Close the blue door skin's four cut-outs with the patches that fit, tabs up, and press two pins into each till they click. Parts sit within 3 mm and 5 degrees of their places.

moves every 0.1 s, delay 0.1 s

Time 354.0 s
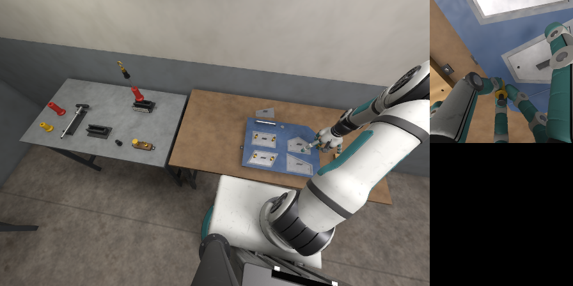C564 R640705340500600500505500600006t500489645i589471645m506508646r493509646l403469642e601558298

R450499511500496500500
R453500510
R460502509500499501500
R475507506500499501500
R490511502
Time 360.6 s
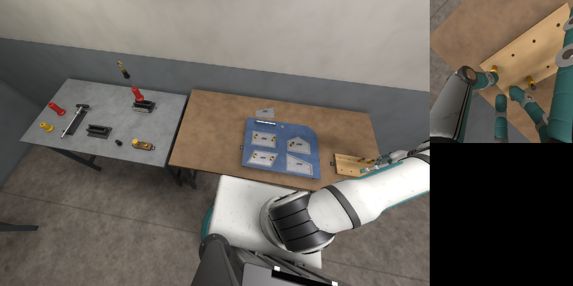C564 R711704306499600501519499598025t500480646i611464631m512516646r487516646l388463629e632584276

R500530499i502499498
R498520500
R498510500
R499505499
hold
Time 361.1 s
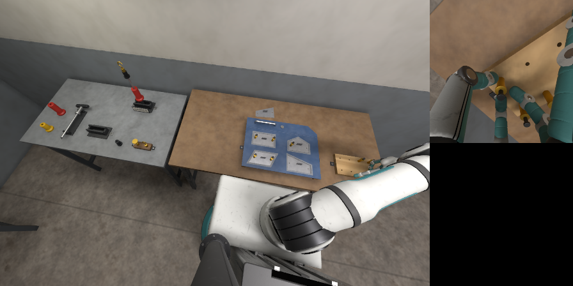C564 R713718305500600501519499598025t500480646i613463629m512516646r487516646l387463629e635596277

hold
hold
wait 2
R497498500
hold
hold
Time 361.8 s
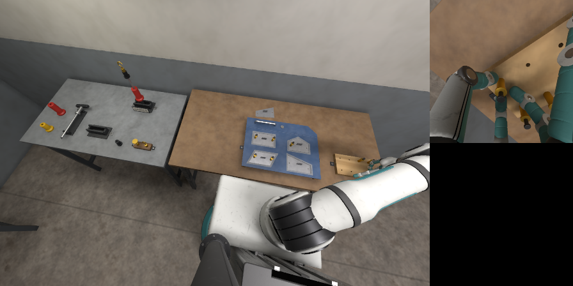C564 R713718305500600501519499598025t500480646i613463629m512516646r487516646l387463629e635596277

hold
R499500499t500501500m499499500r501499500
R499501499499501500500t500504500m497497500r503497500
R499501499t500504500m497496500
R499500499500500500500t500504500m497496500r503496500
R499499499t500504500m497496500r503496500
